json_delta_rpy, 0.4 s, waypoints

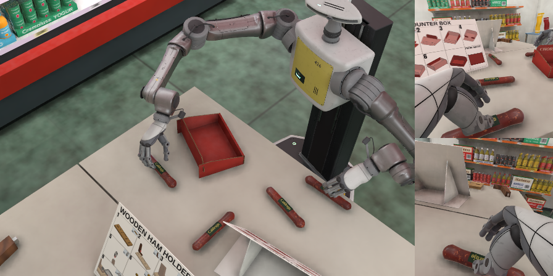R 820 7 72, 5 48 -88, 98 12 12, 47, tips 13 19 134, 25 83 136, 7 83 135, -11 83 131. L 339 412 71, 24 -48 -85, -96 -25 -13, 25, tips 15 -30 134, 25 -71 136, 7 -71 135, -12 -70 131. Base. Camera 1235 1050 1512, -33 -55 -76, -86 51 0

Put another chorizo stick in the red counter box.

{"right": {"position": {"x": 0.6, "y": -0.2, "z": -4.5}, "rotation": {"roll": -0.4, "pitch": 1.0, "yaw": 0.0}, "thumb": {"thumb_x": 0.0, "thumb_y": -0.3, "thumb_z": 0.7}, "index": {"index_x": 0.0, "index_y": 0.1, "index_z": 0.0}}, "left": {"position": {"x": -0.5, "y": -0.7, "z": -3.7}, "rotation": {"roll": 2.7, "pitch": 3.1, "yaw": 1.4}, "grip": 0.45, "thumb": {"thumb_x": -1.5, "thumb_y": 10.0, "thumb_z": 0.0}, "index": {"index_x": 0.0, "index_y": -10.6, "index_z": 0.0}, "middle": {"middle_x": 0.0, "middle_y": -10.0, "middle_z": 0.0}, "ring": {"ring_x": 0.0, "ring_y": -13.5, "ring_z": 0.1}}, "base": {"forward": 0.1, "left": 0.0, "turn_left": 0.0}}
